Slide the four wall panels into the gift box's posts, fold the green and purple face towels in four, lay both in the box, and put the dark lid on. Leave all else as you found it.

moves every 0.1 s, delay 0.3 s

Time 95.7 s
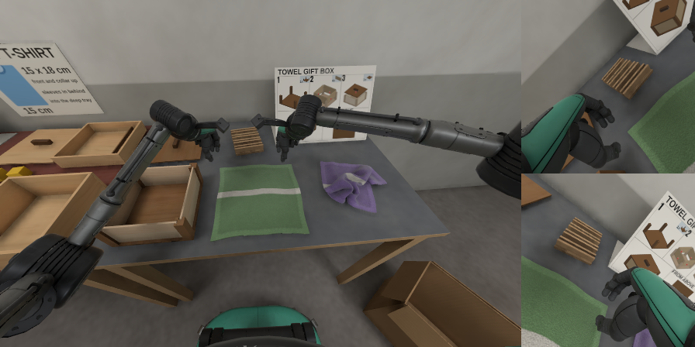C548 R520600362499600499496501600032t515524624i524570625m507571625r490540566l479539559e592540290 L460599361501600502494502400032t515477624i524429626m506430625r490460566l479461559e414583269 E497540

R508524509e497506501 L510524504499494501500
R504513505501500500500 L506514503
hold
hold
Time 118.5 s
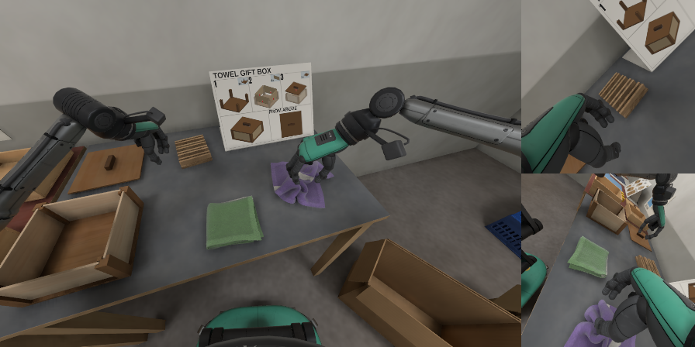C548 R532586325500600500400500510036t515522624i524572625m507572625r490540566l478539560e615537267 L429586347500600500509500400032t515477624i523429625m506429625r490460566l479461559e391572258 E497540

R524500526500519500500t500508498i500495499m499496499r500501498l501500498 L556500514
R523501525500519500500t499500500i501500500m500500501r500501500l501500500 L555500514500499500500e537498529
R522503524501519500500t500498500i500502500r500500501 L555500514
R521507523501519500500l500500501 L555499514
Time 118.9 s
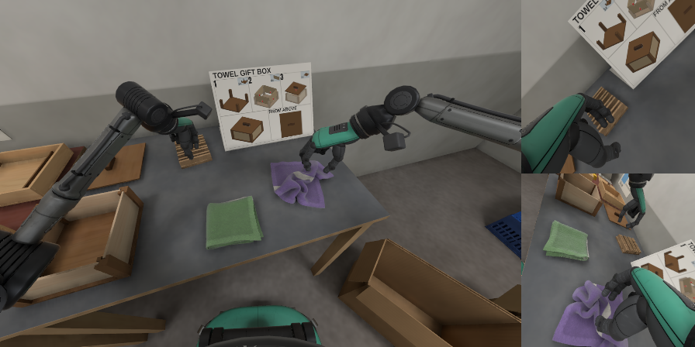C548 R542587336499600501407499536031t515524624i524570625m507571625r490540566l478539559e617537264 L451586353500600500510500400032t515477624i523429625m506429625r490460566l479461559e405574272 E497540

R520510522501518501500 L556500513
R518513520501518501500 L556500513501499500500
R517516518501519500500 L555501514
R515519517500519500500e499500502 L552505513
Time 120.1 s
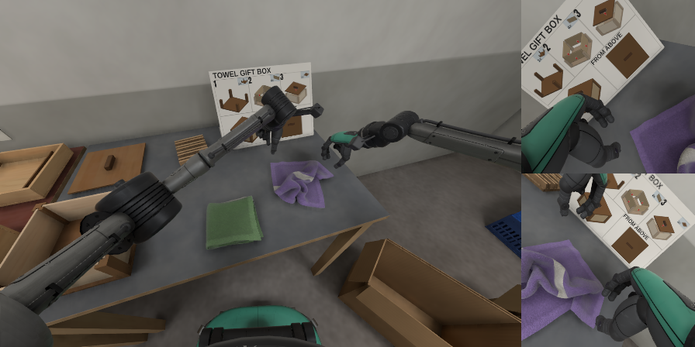C548 R561604358498600503456496590032t515524624i524571625m507571626r490540566l479539560e616540265 L510598368499600499513499401032t515477624i523429625m506429625r490460566l479461559e450564290 E497540

hold
hold
L499499501
hold
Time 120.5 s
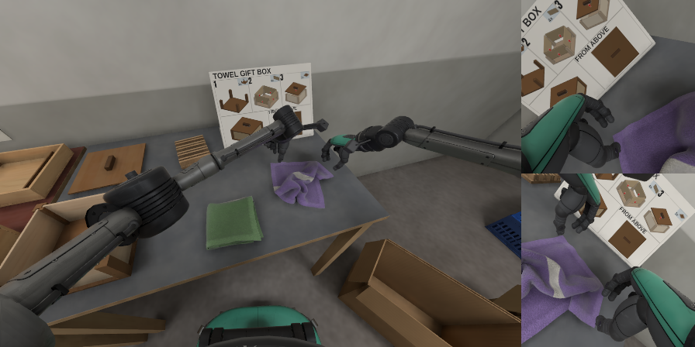C548 R562606358499600503459496591032t515524624i524571625m507571626r490540566l479539560e616540265 L515606369500600500513500401032t515477624i523429625m506429625r490460566l479461559e452562290 E497540

hold
R500508500 L500508500500501500500e499499500
R500518500500499500500 L500518500e498498500
R500525499500498500500 L500525500e499499501
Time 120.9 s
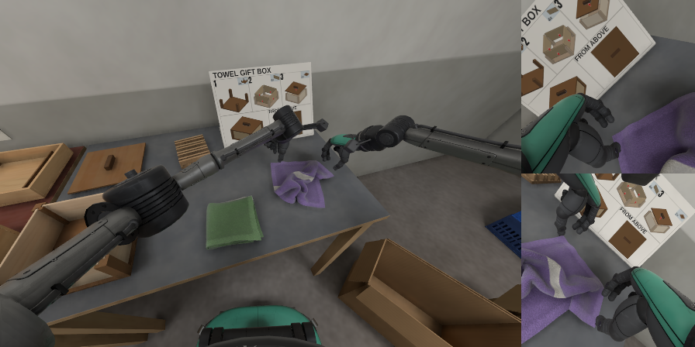C548 R562606358499600503459496591032t515524624i524571625m507571626r490540566l479539560e616540265 L515606370500600500513500401032t515477624i523429625m506429625r490460566l479461559e452562290 E497540

R499526500500498500500 L500526500500501500500e500499500
R500524500 L500523500e501498501
R500517500 L500517500e501496501
R500510499 L500510500
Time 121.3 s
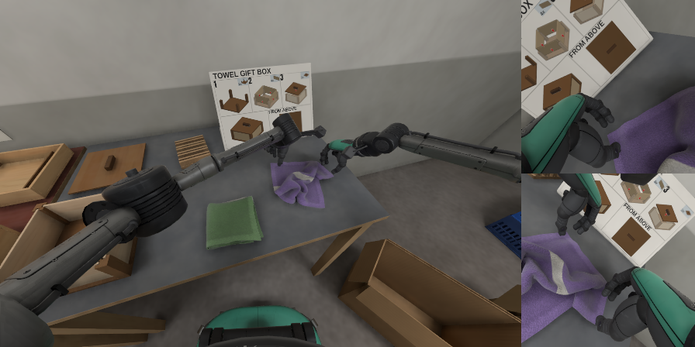C548 R562612358499600503457496590032t515524624i524571625m507571626r490540566l479539560e616541266 L515612370500600500513500401032t515477624i523429625m506429625r490460566l479461559e452562290 E497540

Li500499500
R500504500 Lt501495500i500502500m500503500r500500499
Rt500499501 Lt502491499i500504500m500505499r500500497l500500497
R500503500t500502501i500498500m500497500 Lt502487498i500506499m500506498l501500497
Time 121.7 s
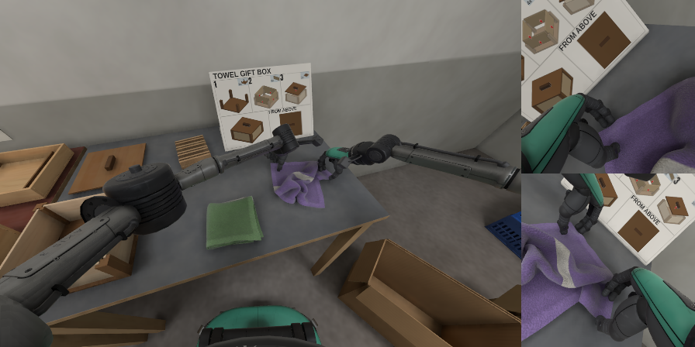C548 R562619359499600504456496590032t515524624i524570625m507570625r490540566l479539560e614544268 L515618370500600500511500401032t514476624i523429625m506429625r490460566l479461559e452561292 E497540

Rt500504500i500496500m500495500 Lt502487497i500506499m500506498r500500497
Rt500505500 Lt502490498i500505499m500505499r500500497l501499498
Rt500506500i500496500m500495500 Ll500500498
Ri500496500m500495500 Lt501496500i499504500m500503500r500500497l500500498
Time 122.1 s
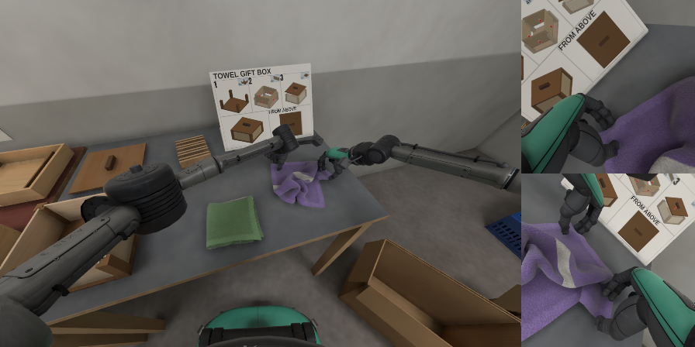C548 R562619359499600504456496590031t515524624i524570625m507570625r490540566l479539560e614544268 L515618370500600500511500401022t514470623i523433625m506434624r490460563l479461557e452561292 E497540

Rt500504500i500496500 Lm500503500r500500497l500500498
Rt500505500i500495500m500495500 Lt501496500i499504500m500503500l500499498
Rt500505500i500495500m500496500 Lt501496499i500504499m500503499r500499498l500499498
Rt500505500i500495500m500496500 Lt501495499i500505499m500504499l500499498
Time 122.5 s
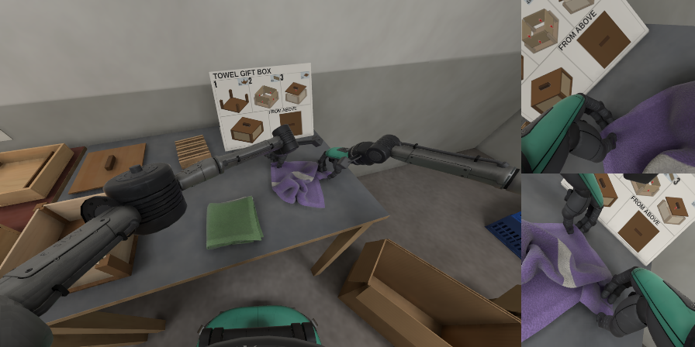C548 R562619359499600504456496590021t515529625i524566625m507564625r490540566l479539560e614544268 L515619370500600500511500401009t516461621i523437624m506438623r490460561l479460555e452561291 E497540

Rt500505500i500495500m500496501 L499505499r499499498
Rt500506500i500495500m500496501 Ll500499499
Rt500506499i500495500m500495500 Li500504499m499504499r499499499
Rt500507499i500494500m500494500 Lt500495498r500498499
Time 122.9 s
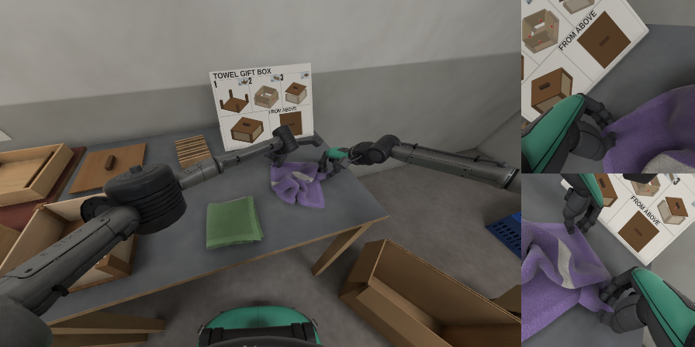C548 R562619359498600504456496590010t515534625i524560625m507558625r490540566l479539560e614544268 L515619370500600500511500401004t516459621i523440624m506441623r491459558l479459552e452561291 E497540

Rt500509499i500494500m500494500
Rt500504499i500493499m500499500 Li499504499
Ri499492498 Lt500495499
Rt500511497i498494498m499495498r500500499
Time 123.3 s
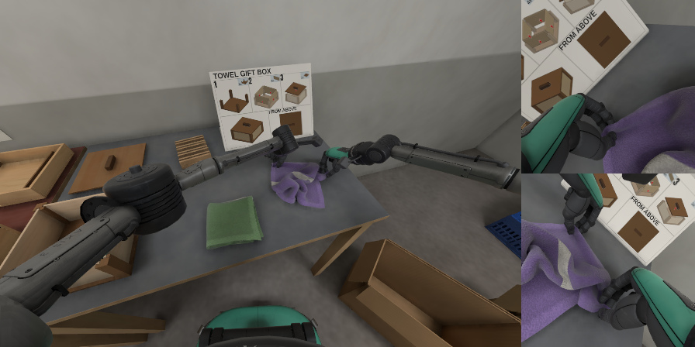C548 R562619359498600504456496590004t515536625i524556626m507555626r490540566l479539560e614544268 L515619370500600500511500401003t516459621i524440624m506442624r490458556l478458551e452561291 E497540

Rt501517495i498493497m499492497r500500497l500500498
Rt501521493i497491496m499490496l501500497 Li499505499m500504499
Rt502521493r500500497 Lt500495498
Rr500500497l501501497
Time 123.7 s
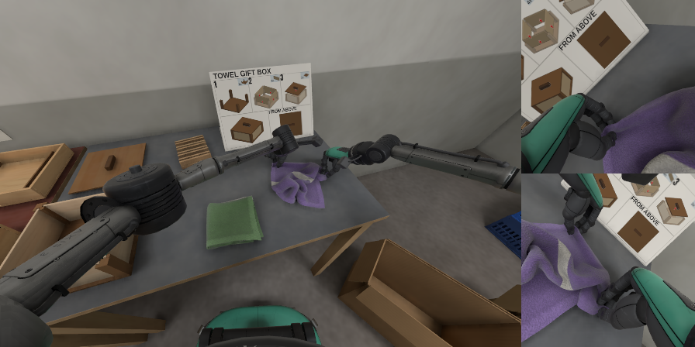C548 R562619359498600504456496590002t515536626i524552626m507554626r490540566l479539559e614544268 L515619370500600500511500401003t516459622i523440624m505442624r490457556l478458551e452561291 E497540

Rr500500497 Lt501494498
Rr500500497l500500498
R501503499r500501497l500500498 L499504500
R501494500499499500500l500500498 L499498499e497495502
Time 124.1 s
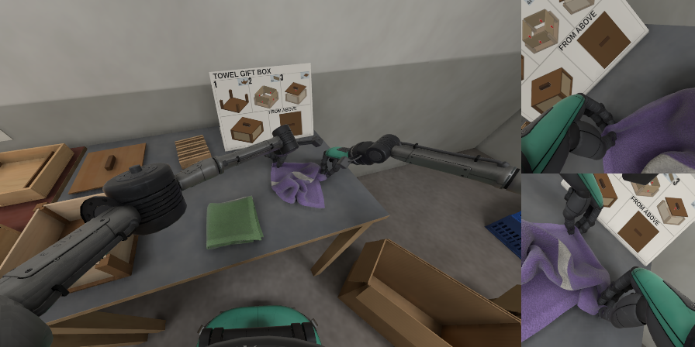C548 R562619359499600504456496590000t515537626i524552626m507553626r490540562l479540556e614544268 L515619370500600501511501401002t516459622i523441624m506442624r490457556l478458551e452561291 E497540

R500482500499498500500r500501497l500501498 L498489499e494488506
R499464501500495500500l500501498 L497476499500499500500e490481508
R499452501500493500500r500501498 L497466498i500505499e489481507
R498445502500489500500l500501499 L496459496500499500500e488479507
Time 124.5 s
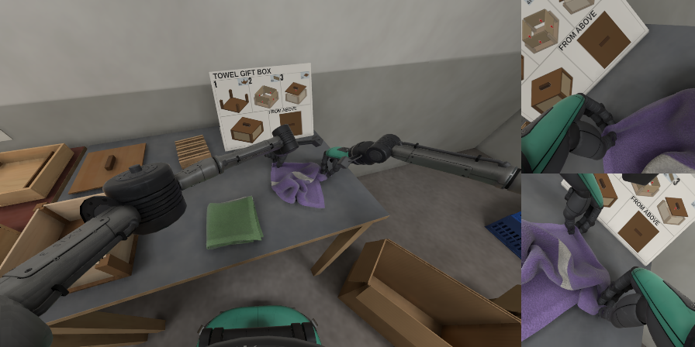C548 R562618358499600503456497590000t515538626i524552626m507553626r490541559l479540554e615543267 L515618370500600500511500401003t516459622i523441624m506442624r490457556l478458551e452560291 E497540

R497444503500486500500r500501499l500501499 L495458495499499500500m500504499e488479506
R497445504500483500500r500501499 L493457495499498500500e487480505
R497447505499482499500r500502499 L492458494499498500500t500492497m500505498e488482504
R496450505499481499500 L491458492500498500500i499505498e488483503
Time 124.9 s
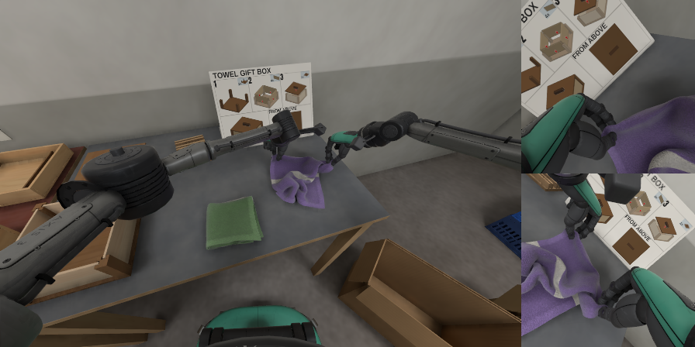C548 R561598359498600503445497584000t515538626i524552626m507553626r490541557l478541551e616537266 L514604369500600500513500401003t516460622i524442625m506443624r490457556l478458551e446550295 E497540

R495453506499480499500 L491458492500498500500e489482502
R494457506500480500500 L490458491500497500500
R494461506500480500500 L489459490499497501500
R494465506500480499500 L489459489499497501500
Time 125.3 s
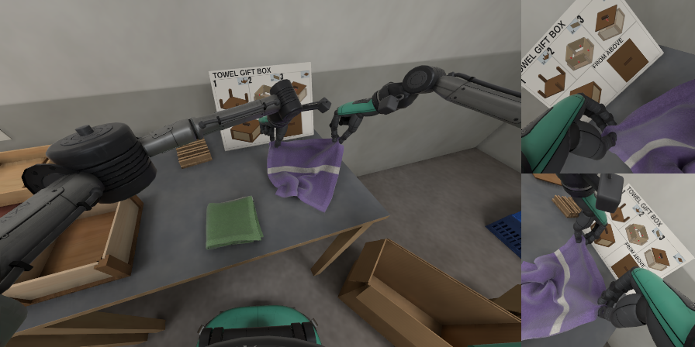C548 R560579361499600502429498570000t516538626i524552626m507553626r490543556l478542551e614534269 L511589366500600500515500401002t516460622i524442625m506443624r490457556l478458551e442545296 E497540

R493468506500481499500 L490459488499497500500
R492471506499481499500 L489460486500496500500
R491473507499481499500 L489461485500496500500e490481499
R491476506500481499500 L489465484500496500500e491479499
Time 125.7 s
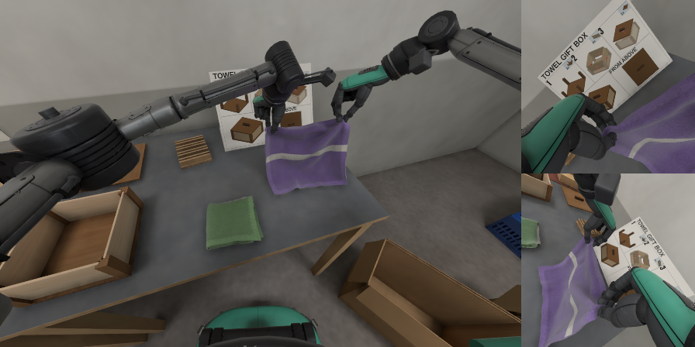C548 R558563363499600501412498547000t516538626i524552626m507552626r490543556l478542551e608530277 L507572362500600500519500402002t516460622i524442625m506443624r490457556l478458551e438538296 E497540

R491479506500482499500 L490469484499496500500e491474498
R493483504500486499500 L492476486499496501500e493474497
R495488503500490499500 L494483490e495478497
R498493501 L497491495500499500500e497487498
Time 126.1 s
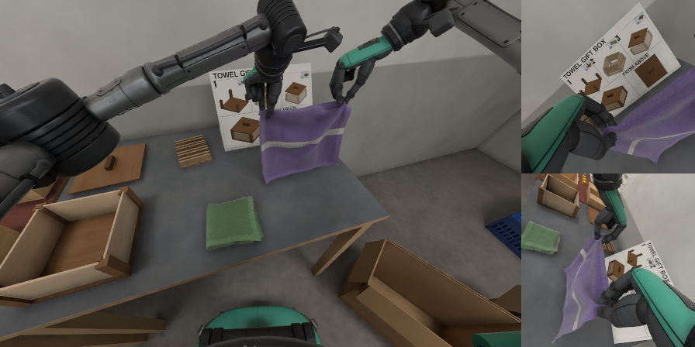C548 R554552366499600500402499522000t517538626i524552626m507552626r490543556l478542551e597526286 L502556356500600500524500403002t515460622i523442625m506443624r490457556l478458551e434531296 E497540

R499498500500498500500 L499497498
hold
hold
hold
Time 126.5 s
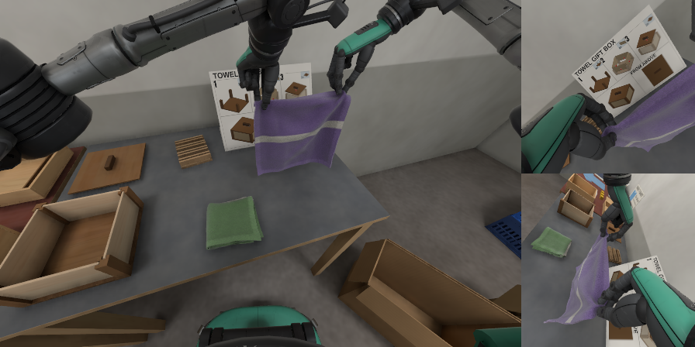C548 R552547367500600500400500507000t517538626i524553626m507552626r490543556l478542551e589522291 L500549352500600500528500404002t515460622i523442624m506443624r490457556l478458551e431522295 E497540

hold
hold
R501511499 L500510499
R501523499 L501521498
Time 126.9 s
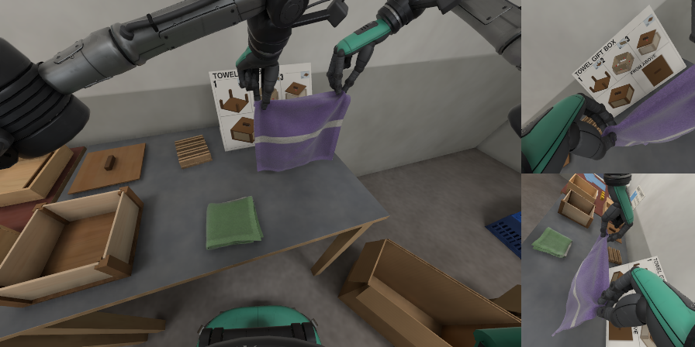C548 R552547367500600500400500506000t517538626i524553626m507552626r490543556l478542551e588522291 L500549352500600500528500404002t515460622i523442624m506443624r490457556l478458551e431522295 E497540

R501535498e513514494 L501534498
R501540496 L501540495
R504539486499500500500 L503540487498500500500
R507532475497500499500 L507533476497500499500e496514500
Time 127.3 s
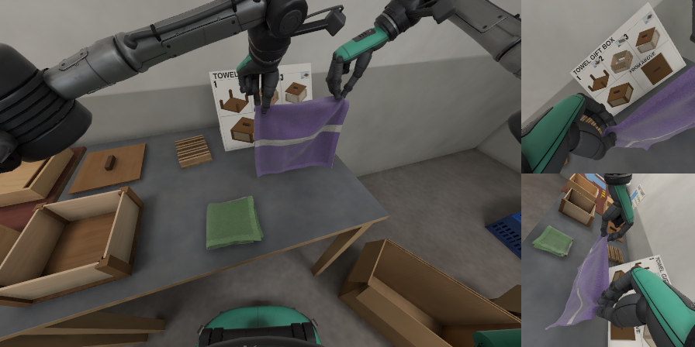C548 R552553367500600500400500506000t517538626i524553626m507552626r490543556l478542551e591526290 L500555352500600500528500404002t515460622i523442624m506443624r490457556l478458551e430526295 E497540

R511520463495500499500 L511520464496500499500
R514511455494500499500 L513510455495500499500
R515506452494500499500e532502467 L514505452494500498500e502499500
R515507452494500498500 L514507452494500498500e502485500
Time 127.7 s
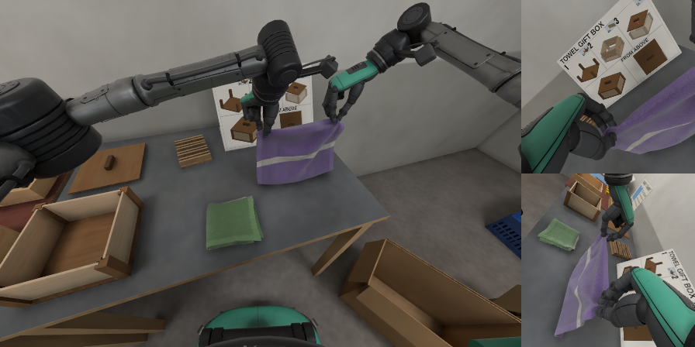C548 R554567360501600498400501506000t517538626i524553626m507552626r490543556l478542551e602532283 L502569345501600497528497404002t515460622i523442624m506443624r490457556l478458551e428532295 E497540

R514513453494500498500 L513512454494500499500e504483500
R513522455494500498500 L512519455494500499500e507490501
R513529459495500499500 L512526458494500499500e508496501
R512536461495500499500 L511533460495500499500e509505502
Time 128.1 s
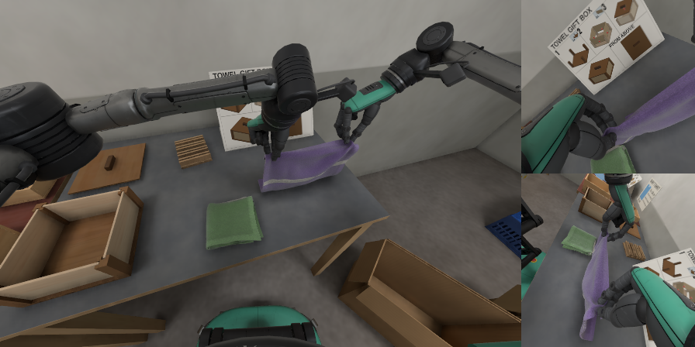C548 R559571343503600491400503506000t517538626i524553626m507552626r490543556l478542551e611533273 L507572328503600491528491404002t515460622i523442624m506443624r490457556l478458551e428531295 E497540

R511537465496500500500 L511534463496500499500
R510537467496500500500 L510535465496500499500
R508529474497500499500 L508527473
R505521481 L505520481498500499500
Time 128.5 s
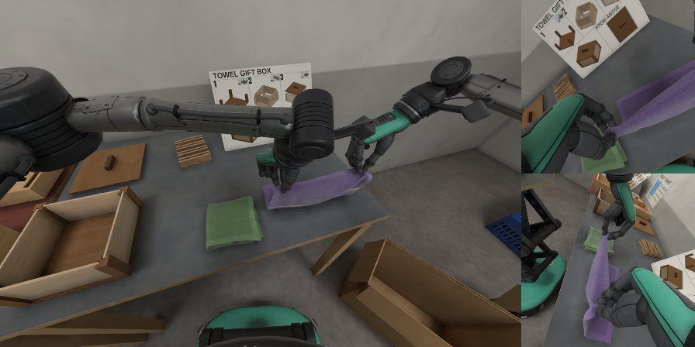C548 R564582326505599484400506506000t517538626i524553626m507552626r490543556l478542551e619535260 L512582311505599484528483405002t515460622i523442624m506443624r490457556l478458551e431529296 E497540

R502511491 L502510490
R501504496
R500500500 L500500499
L500500500
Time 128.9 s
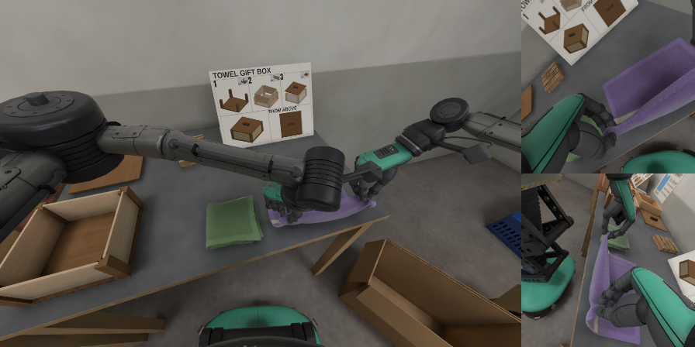C548 R567594314506598481400507506000t517538626i524553626m507552626r490543556l478542551e623537251 L515594299506598480528480406002t515460622i523442624m506443624r490457556l478458551e435536296 E497540

hold
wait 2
R499500509500501500500 L497500510500501500500
R497502520501502500500 L494502522501502500500
R495505532502503501500 L491505536502503501500e488496499
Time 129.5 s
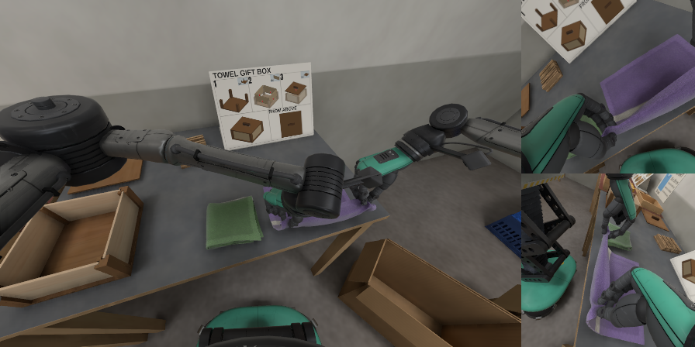C548 R568595313506598480400507506000t517538626i524553626m507552626r490543556l478542551e623537250 L516595298506598480528479406002t515460622i523442624m506443624r490457556l478458551e436536296 E497540

R494509540503504501500 L488509545503504501500e487496498
R494514544504504501500 L487513549504504501500e487500498
R494518544504504500500 L487517548504504500500e489504498
R495522538504505500500 L488522543504504501500e492507498
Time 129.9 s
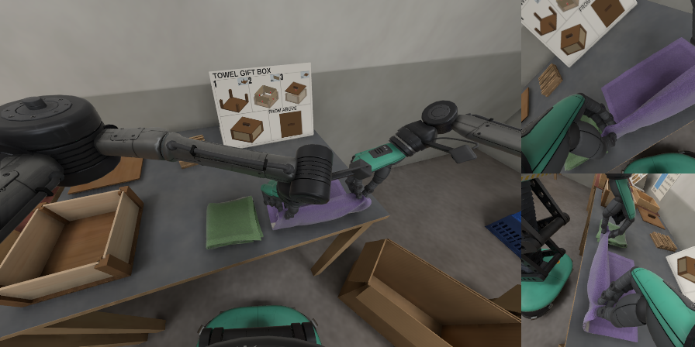C548 R567596323504598482401506509000t517538626i524553626m507552626r490543556l478542551e620539259 L513596308504598481525481405002t515460622i523442624m506443624r490457556l478458551e432535296 E497540

R496523532503504500500 L489523538503504501500e497508499
R498524525503504500500 L492524530503503500500
R499524520503503500500 L493525523503503500500
R500521516503503500500e491505510 L494522518
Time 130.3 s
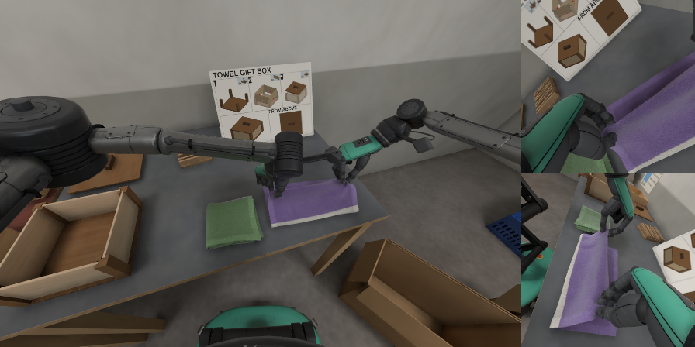C548 R564603338503599485401505514000t517538626i524553626m507552626r490543556l478542551e614542268 L509603325503599485520485403002t516460622i524442624m506443624r490457556l478458551e429537295 E497540

R500517512503502500500 L494518514502502501500
R501510507 L496511508
hold
hold
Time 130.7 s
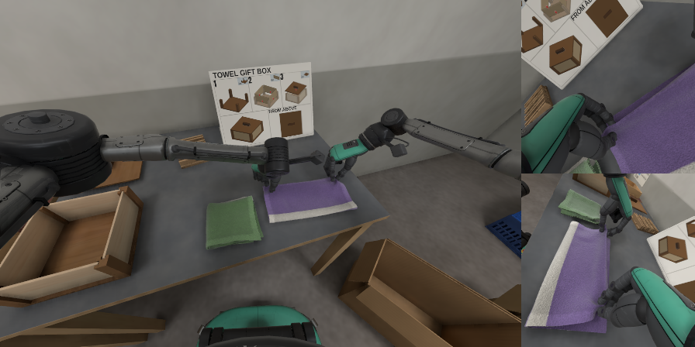C548 R563612347501599488402503518000t517538626i524553626m507553626r490543556l478542551e609546274 L507612336502599488516488402002t516460622i524442624m506444624r490457556l478458551e429541295 E497540

R503500499
hold
Rt500516494i498493497m499494496r499499501l500500501 Lt500494498i499503499m500502499
Rt499502498i499505500m499505499r500497503 Lt499503500i500497500m500496500r500501502l501501503
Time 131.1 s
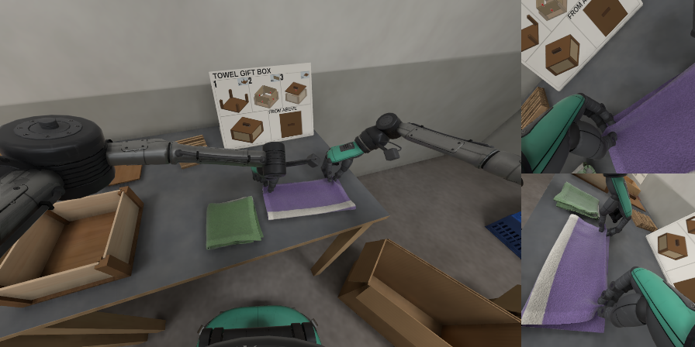C548 R562615349501599490402503519000t517538626i525553626m507553626r490543556l478542551e608547275 L506615338501599489515489402002t516460622i524442624m506444624r490457556l478458551e429542295 E497540

R502499499t498485499i501517500m499518500r500497505l500499504 Lt499513502i500491501m501489501r500502507l501502507
Rt498480499i500520500m499516499r500498509l501498505 L499499499t498517502i500489501m501487501r500502506l500502505
Rt499479499i499517499m500517499 Lt499515502i500491501l500501503
Rt500489499i499509499 Lt499507501r500500502l500500502
Rt500496500m500505500l500500502 Lt500502500r500500502
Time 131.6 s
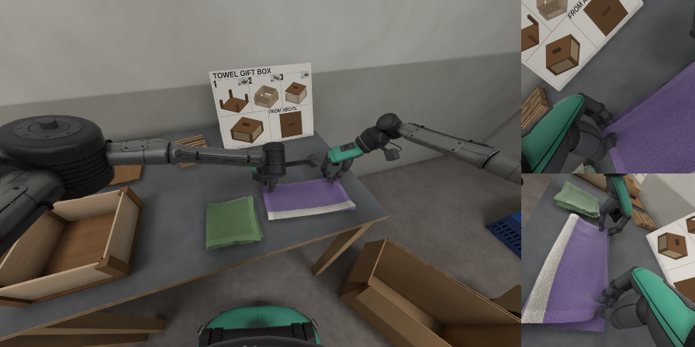C548 R563615349501599490402503519015t515533625i525562626m506563626r490540560l478541553e608546275 L505615338501599489515489402015t516466623i524436625m506437624r490459560l479460556e429542295 E497540

L500500500r500500502
Rl500500502 Lr500500502l500500501
Lr500500502
hold
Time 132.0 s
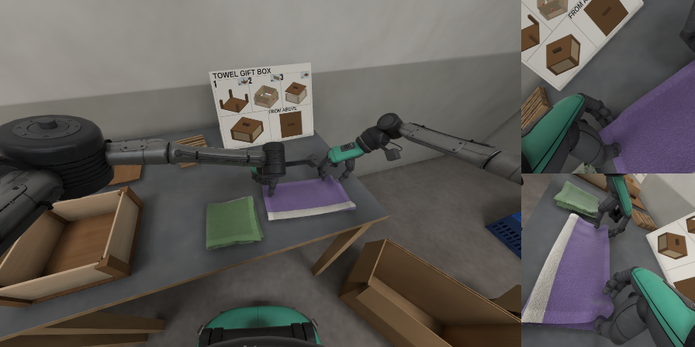C548 R563615349502599490402503519043t515518624i524575625m506576625r490540566l478540557e608546275 L506615338501599489515489402032t515477624i524430626m507430625r490459564l478460558e429542295 E497540

R500499500 L500499500l501500501
R499497505l501499501 L499497505
R498494513 L498494513
R494486520 L494485516
R489475522500499500500 L489471510501499500500e489484499
R479473525501497499500 L478465499502498500500e477479496
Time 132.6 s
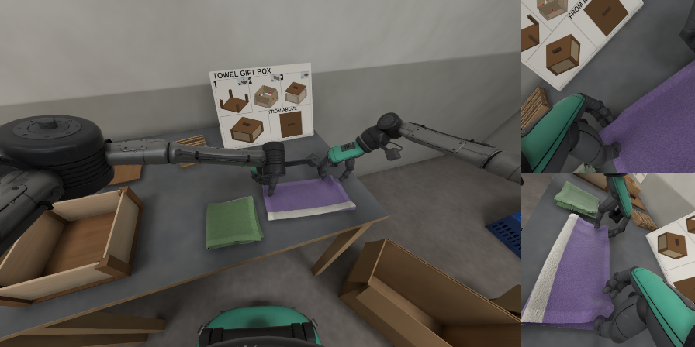C548 R563614350501599490402503519043t515518624i524575625m506576625r490540566l479539559e607546277 L505614339501599489515489402032t515476624i524430626m507430625r490459566l479461560e429542295 E497540

R468483531501496498500 L465469487502497500500e464481491
R459495535502495498500 L455477480503496500500e455486485
R454500536502494498500 L450480479503496501500e454488481
R452500523503492497500 L450480479503496501500e453488476
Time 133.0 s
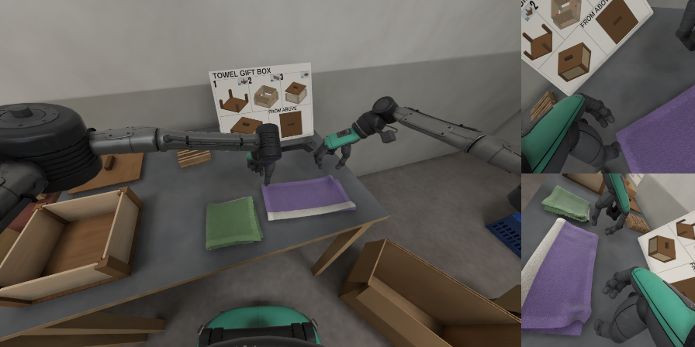C548 R557606360502600490402504517043t515518624i524575625m506576625r490540566l479539560e596545286 L499604342501600491517491402032t515476624i524430626m507430625r490459566l479461560e420535293 E497540

R450500502503491497500 L451480478502496501500e456489473
R455499481503492497500 L453479477502496501500e458490470
R464499462503493498500 L454480477502496501500e461492467
R472500451502494498500 L460483481502496501500
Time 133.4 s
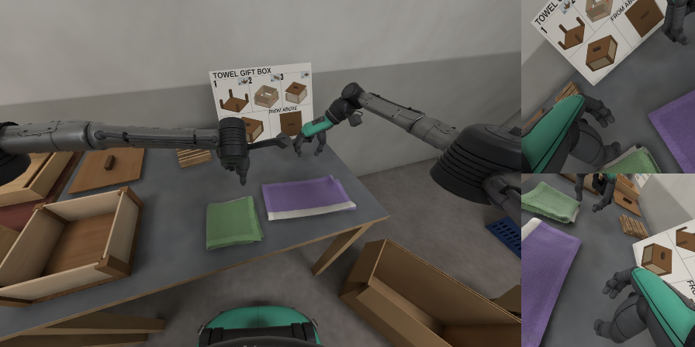C548 R539606371506600493401507508043t515518624i524575625m506576625r490540566l479539560e578544296 L480595333501600496522496403032t515476624i524430626m507430625r490459566l479461560e402530284 E497540

R475499447502494499500 L468486486502497501500
R475501447501494499500e524494487 L480492491
R475501448501494499500 L491496496
R475502450501494498500
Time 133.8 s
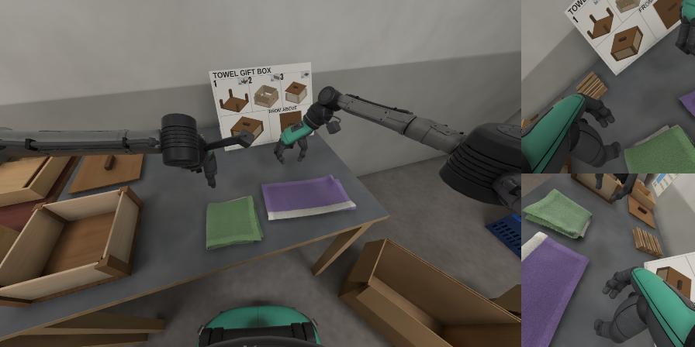C548 R526605359510599497400510499043t515518624i524575625m506576625r490540566l479539560e586544293 L464588326501600499527499404032t515476624i524430626m507430625r490459566l479461560e390528274 E497540

R476505452501495498500
R479510462501495499500
R484516476500496499500
R490515489
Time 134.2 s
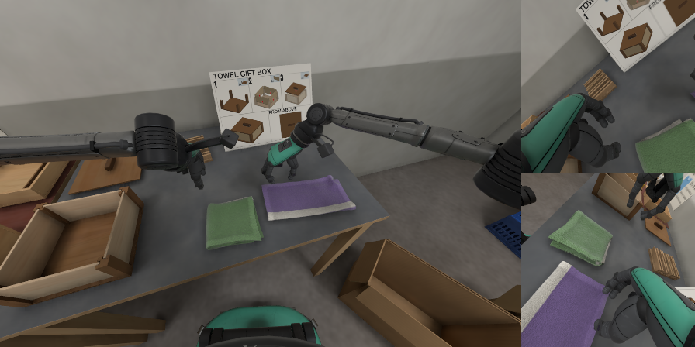C548 R515606339512599500401512491043t515518624i524575625m506576625r490540566l479539560e594542289 L458587324500600500528500404032t515476624i524430626m507430625r490459566l479461560e386528269 E497540

R495508496500499500500
R499502499
hold
hold
